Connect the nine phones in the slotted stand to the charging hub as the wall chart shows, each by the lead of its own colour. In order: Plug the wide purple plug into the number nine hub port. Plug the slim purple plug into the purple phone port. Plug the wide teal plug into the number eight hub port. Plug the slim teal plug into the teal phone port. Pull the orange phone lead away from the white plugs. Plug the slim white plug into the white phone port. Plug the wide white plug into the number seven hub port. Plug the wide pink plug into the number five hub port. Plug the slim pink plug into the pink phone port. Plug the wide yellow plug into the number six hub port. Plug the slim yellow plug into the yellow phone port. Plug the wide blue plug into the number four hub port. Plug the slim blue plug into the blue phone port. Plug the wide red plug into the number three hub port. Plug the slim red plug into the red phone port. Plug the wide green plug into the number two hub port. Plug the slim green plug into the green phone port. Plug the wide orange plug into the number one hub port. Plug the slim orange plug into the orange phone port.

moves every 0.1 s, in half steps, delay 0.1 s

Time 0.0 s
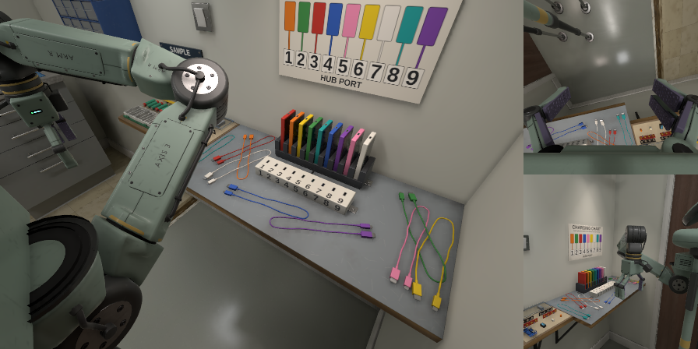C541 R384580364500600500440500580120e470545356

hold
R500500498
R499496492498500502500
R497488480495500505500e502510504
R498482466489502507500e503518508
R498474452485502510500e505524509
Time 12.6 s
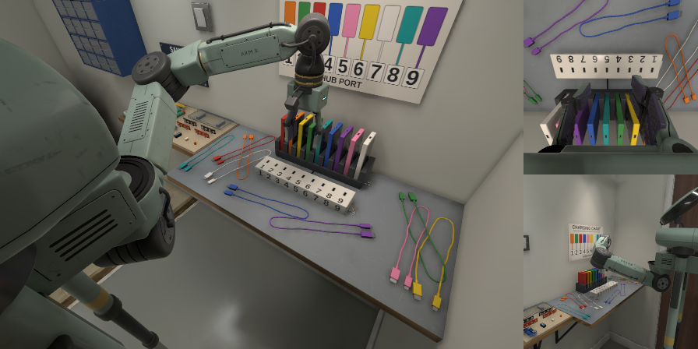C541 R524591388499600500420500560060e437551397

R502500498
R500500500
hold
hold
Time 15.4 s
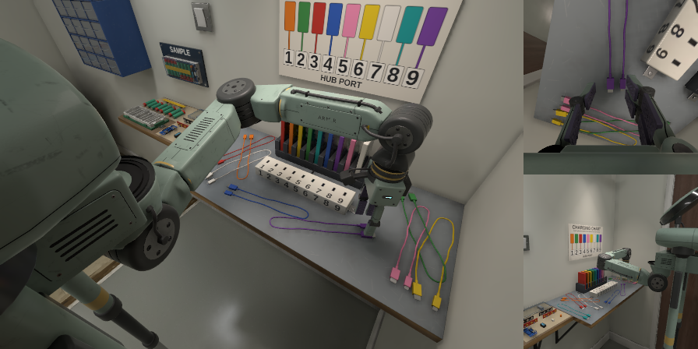C541 R557618340499600500518500598050e483566390

hold
R500500500
hold
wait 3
R486514500500498500473
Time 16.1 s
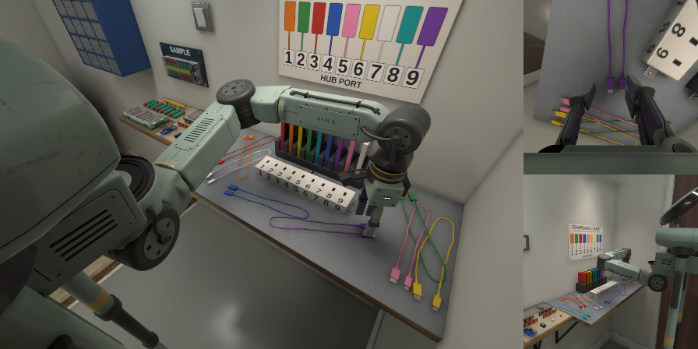C541 R557619340500600500518500598050e483567391

R470530502
R466542502500496500500
R476542501
R494532499e498512502
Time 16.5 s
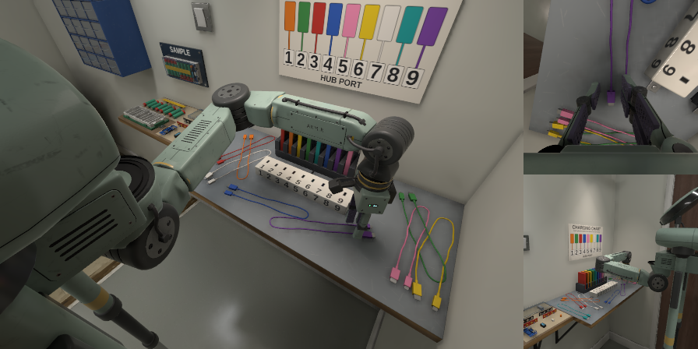C541 R552625340500600500516500599030e479570393

R514520498e511500495
R526510497e523502489
R528504496e523502489
R520502497500498500500
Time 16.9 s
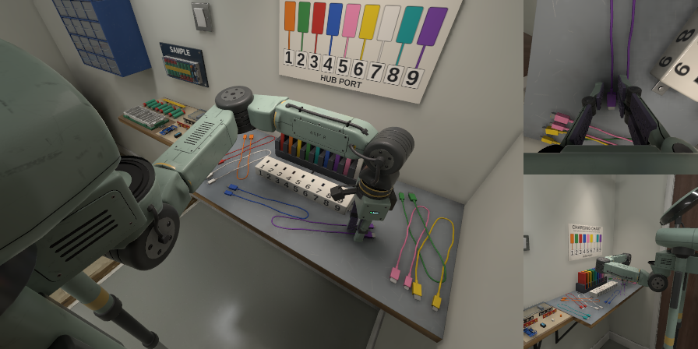C541 R555629340500600500516500599023e481571393

hold
hold
R500500502500500500491
hold
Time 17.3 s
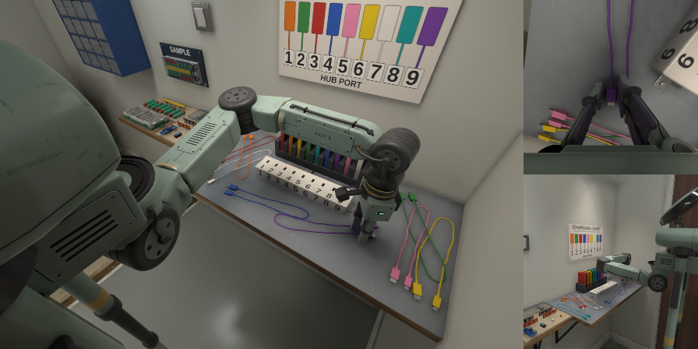C541 R557629339500600500515500599023e483571392

R500500500
hold
hold
hold
R500482500500494502497
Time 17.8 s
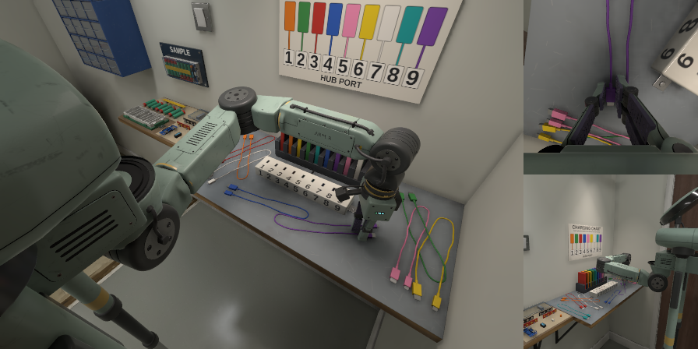C541 R557629340500600500515500599016e483571392

R498464500501486506500
R494454503500468516500
R485454508499450526500
R469462522496436531500e501474494
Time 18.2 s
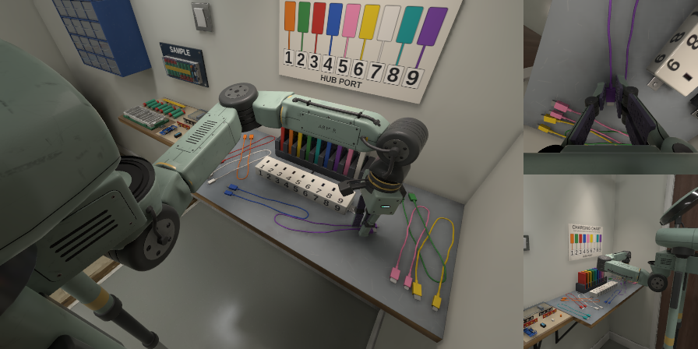C541 R556623340494600500503500600016e485568390

R452472534492428533500e475482509
R443480540486426534500e456496522
R443482540484430530500e445504527
R450486535483438526500e441510528
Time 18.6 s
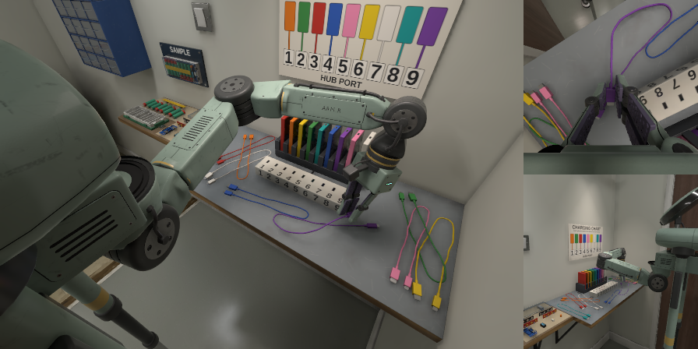C541 R547616346474596486454501589015e481565391

R459492529484450520500e446512523
R475508525486462514500e460516517
R487524524489474509500
R499530520495488505500
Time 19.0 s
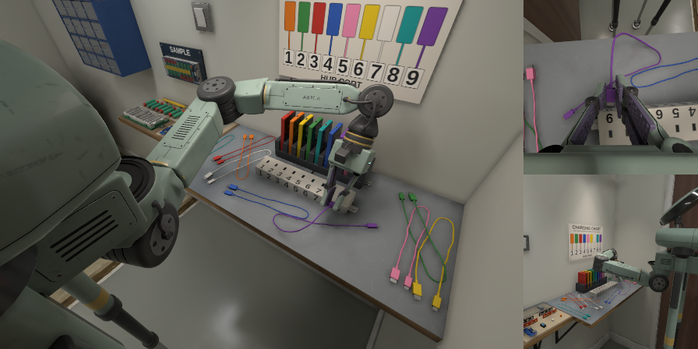C541 R538615353470588464423500564015e469567396

R506524517
R510508513500500500500
R512492513
R512484515
